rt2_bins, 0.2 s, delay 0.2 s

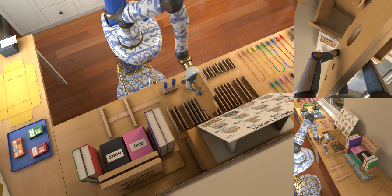R 582 210 178, 99 0 -15, 0 100 -1, 6, tips 0 -16 145, 6 6 142, -6 6 142. Base. Camera 929 -170 1129, -42 9 -90, 39 92 -9

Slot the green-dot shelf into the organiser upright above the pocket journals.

0 128 128 128 128 128 128 251 128 129 127 129 128 129 127 128 129 128 128 128
